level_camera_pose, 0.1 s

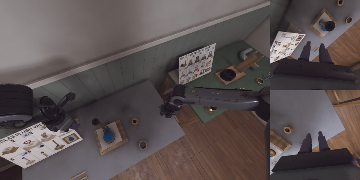R 200 742 207, -1 100 1, 100 1 -3, 24. L -284 522 99, 1 100 -1, 83 -1 -56, 30. Base. Head 0 62. Camera 960, 0 88 47, 100 0 0
R550685302499600501600501497024 L429630275501600499583499444030 B500500500 E500500

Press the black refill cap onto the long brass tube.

L422629272500600499583499444030
